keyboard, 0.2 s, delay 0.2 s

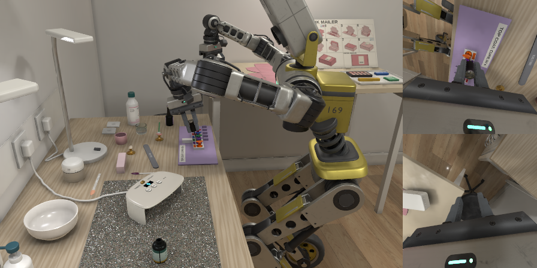R 42 396 1559, 0 100 0, -62 0 -78, 35. L -29 477 1095, 26 97 2, -96 26 -8, 18. Base. Camera 1314, 0 42 91, 100 0 0

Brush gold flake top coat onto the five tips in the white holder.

L> d6 r1 x18
